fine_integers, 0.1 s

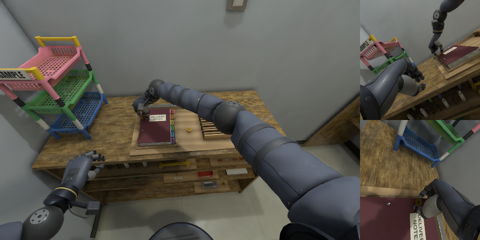R 661 108 64, 0 0 -100, 54 84 0, 10, tips 16 29 124, 15 63 125, 7 45 63, -10 43 56, -22 42 51. L 406 247 102, 55 -14 -82, -83 4 -56, 8, tips 15 -35 124, 21 -58 126, 4 -58 125, -12 -59 122, -28 -61 109. Base. Head -8 48. Camera 128 -10 612, 66 -9 -75, -13 -99 0
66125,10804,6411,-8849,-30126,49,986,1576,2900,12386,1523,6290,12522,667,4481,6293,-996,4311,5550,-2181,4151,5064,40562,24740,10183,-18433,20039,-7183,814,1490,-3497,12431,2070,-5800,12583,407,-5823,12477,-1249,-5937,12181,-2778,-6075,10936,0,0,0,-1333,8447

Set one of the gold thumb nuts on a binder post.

66108,10837,6394,-8843,-30121,67,881,1576,2499,12386,1523,6689,12522,667,4481,6492,-996,4211,5750,-2181,4051,5264,40560,24746,10185,-18434,20039,-7183,810,1480,-3544,12418,2095,-5711,12503,409,-5812,12521,-1247,-5999,12170,-2772,-6071,10937,-12,-2,-2,-1319,8422
